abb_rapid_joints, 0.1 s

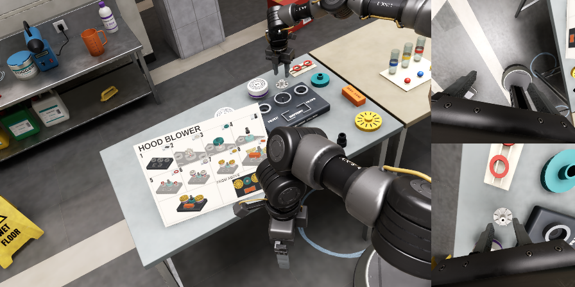R joints 91 36 -134 40 -59 33 -147, 612 -549 64, 0 0 -100, -94 34 0, 41. L joints -42 137 48 110 -73 28 148, 480 365 318, 0 0 -100, 0 -100 0, 110. Torso joints 815. Base. Camera 390 792 1100, 29 -64 -71, -96 -22 -19
T_ROB_R: MoveAbsJ [90.6,36.0,-133.9,39.7,-59.2,32.5,-147.3], vmax, fine, tool0;
T_ROB_R: g_MoveTo 40.5;
T_ROB_L: MoveAbsJ [-42.5,136.6,47.7,110.1,-72.9,28.4,148.4], vmax, fine, tool0;
T_ROB_L: g_MoveTo 110.0;
Set_torso [814.7];
Set_base [0.0,0.0,0.0];

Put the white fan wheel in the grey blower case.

T_ROB_R: MoveAbsJ [88.2,34.6,-134.3,37.0,-57.5,33.6,-146.9], vmax, fine, tool0;
T_ROB_L: MoveAbsJ [-42.5,136.6,47.7,110.0,-72.9,28.4,148.4], vmax, fine, tool0;
